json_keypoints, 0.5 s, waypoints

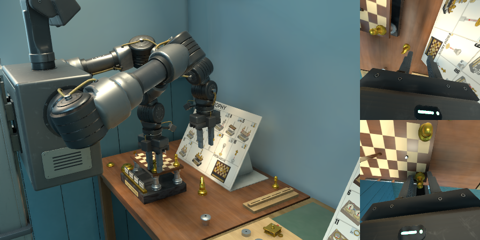R 385 61 120, 0 0 -100, 33 -94 0, 36. L 591 40 172, 1 0 -100, 100 7 1, 37. Base. Camera -112 -1057 674, 46 84 -30, 87 -49 -4
{"right": {"points": [384.8, 60.9, 239.7, 375.5, 86.9, 119.7, 394.1, 34.2, 119.8]}, "left": {"points": [590.2, 40.0, 292.0, 619.2, 42.3, 172.2, 562.5, 38.1, 171.8]}, "base": [0.0, 0.0, 0.000]}

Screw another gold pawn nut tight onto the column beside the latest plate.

{"right": {"points": [385.2, 61.6, 239.3, 377.1, 84.4, 119.3, 393.4, 38.1, 119.4]}, "left": {"points": [590.3, 39.9, 292.1, 619.3, 42.3, 172.3, 562.6, 38.1, 172.0]}}
